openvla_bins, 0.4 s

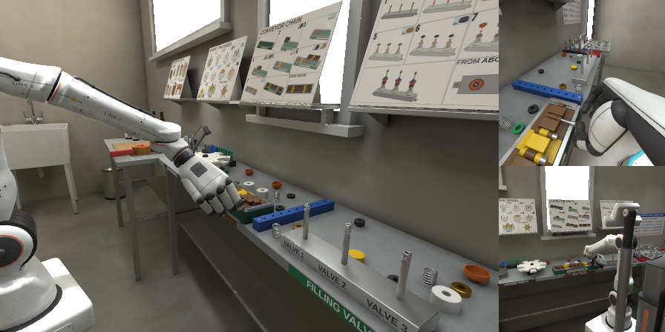R -43 125 796, 44 75 49, 53 22 -82, 9, tips 24 45 155, 25 89 156, 9 61 105, -14 57 94, -30 56 85. Base. Camera 364, 1 -97 -25

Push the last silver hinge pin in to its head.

139 125 134 128 128 128 16 128 128 128 128 128 128 128 128 128 128 128 128 128 128 128 128 128 128
